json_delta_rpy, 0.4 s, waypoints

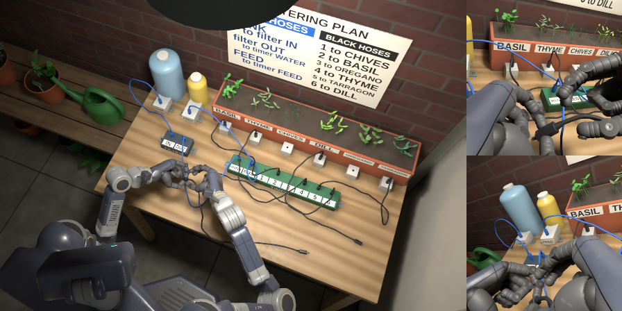R 463 69 1060, -14 85 -51, 99 15 -2, 29, tips 15 25 124, 24 69 126, 6 69 125, -10 40 66, -21 39 60. L 460 94 1011, 9 -76 -64, -99 -12 0, 1, tips 19 -34 106, 20 -56 108, 6 -46 62, -10 -43 56, -22 -42 51. Base. Camera 76 -327 2372, 36 22 -91, 48 -87 -2

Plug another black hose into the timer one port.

{"right": {"position": {"x": 0.7, "y": 0.2, "z": 0.9}, "grip": 0.29, "thumb": {"thumb_x": 0.1, "thumb_y": 0.0, "thumb_z": 0.0}, "index": {"index_x": 0.0, "index_y": -0.1, "index_z": -0.4}, "middle": {"middle_x": 0.0, "middle_y": -0.8, "middle_z": 0.2}, "ring": {"ring_x": 0.0, "ring_y": 0.0, "ring_z": -0.4}, "little": {"little_x": 0.4, "little_y": 0.1, "little_z": -0.6}}, "left": {"position": {"x": 0.9, "y": -1.3, "z": -0.6}, "grip": 0.01, "thumb": {"thumb_x": 2.1, "thumb_y": -7.0, "thumb_z": -3.1}, "index": {"index_x": 0.6, "index_y": 6.9, "index_z": -3.8}, "middle": {"middle_x": 0.0, "middle_y": 0.0, "middle_z": -0.1}, "ring": {"ring_x": -0.1, "ring_y": -0.3, "ring_z": -0.2}, "little": {"little_x": 0.7, "little_y": 0.8, "little_z": 0.5}}, "base": {"forward": 0.0, "left": -0.3, "turn_left": 0.0}}
